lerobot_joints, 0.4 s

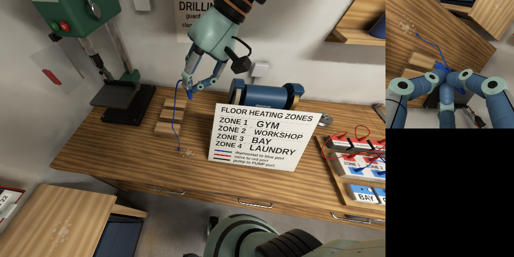R joints -25 -3 90 25 85 -68, 318 263 464, -13 43 -89, 0 90 44, 4, tips 0 -15 148, 7 0 142, -7 0 142. Torso joints 313. Base. Camera 42 219 675, 57 7 -82, 13 -99 0
{"j1.pos": -25.4, "j2.pos": -3.4, "j3.pos": 89.7, "j4.pos": 24.5, "j5.pos": 85.1, "j6.pos": -67.9, "grip.pos": 2, "thumb_x.pos": 0.0, "thumb_y.pos": -15.0, "thumb_z.pos": 148.5, "index_x.pos": 7.4, "index_y.pos": -0.3, "index_z.pos": 142.3, "middle_x.pos": -6.9, "middle_y.pos": -0.3, "middle_z.pos": 142.1, "t1.pos": 312.8, "forward.pos": 0.0, "left.pos": 0.0, "turn_left.pos": 0.0}

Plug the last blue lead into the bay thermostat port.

{"j1.pos": -25.5, "j2.pos": -3.5, "j3.pos": 89.8, "j4.pos": 24.5, "j5.pos": 85.1, "j6.pos": -67.8, "grip.pos": 3, "thumb_x.pos": 0.0, "thumb_y.pos": -11.7, "thumb_z.pos": 147.3, "index_x.pos": -8.9, "index_y.pos": -4.0, "index_z.pos": 131.4, "middle_x.pos": 9.1, "middle_y.pos": -4.9, "middle_z.pos": 131.2, "t1.pos": 312.8, "forward.pos": -14.4, "left.pos": -66.0, "turn_left.pos": 0.2}
